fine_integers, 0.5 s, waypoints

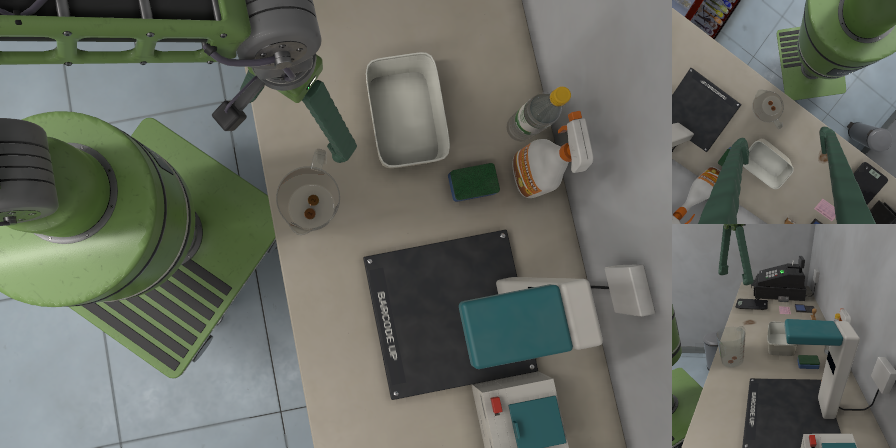R 373 -287 361, 0 0 -100, 0 100 0, 140. Camera 217 -460 1123, 8 5 -100, 56 -83 0
37272,-28657,36098,-1,-31414,0,14000

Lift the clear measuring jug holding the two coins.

37631,-28263,33860,1121,-30541,545,14000
